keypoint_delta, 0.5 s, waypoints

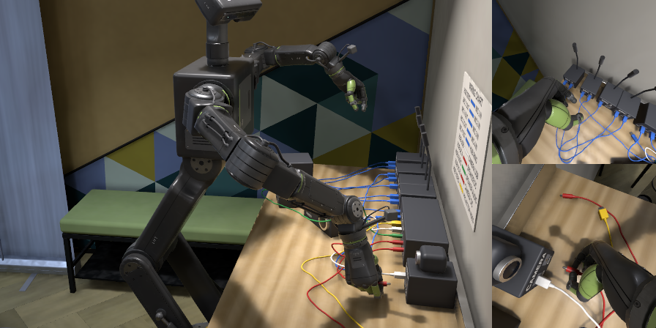R 325 767 1201, 48 78 40, -13 52 -85, 0, tips 18 34 106, 19 54 109, 6 45 63, -10 43 56, -22 42 51. L 390 502 1908, 18 83 -52, -75 -23 -62, 13, tips 15 -27 124, 15 -67 125, 7 -43 74, -10 -40 66, -21 -39 60. Base. Camera 794, 0 35 94, 100 0 0

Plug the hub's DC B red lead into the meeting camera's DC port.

R526510479510471526512472537t502516491i503484490m500500499r500500500l501499500 L500500500503501504496499498t500501500i500500500m500500500l500500500 B500500500
